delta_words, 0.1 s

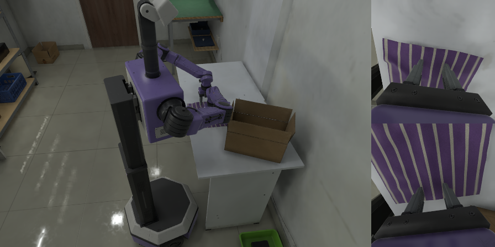R 159 1071 1196, 0 100 -1, 99 0 15, 48. L 129 1072 1379, -1 100 0, 99 1 15, 48. Base. Camera 1102, -1 68 73, 100 1 0

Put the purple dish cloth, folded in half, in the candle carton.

R left 1 down 17 tipaway 0 L down 16 tipaway 0 B500500500
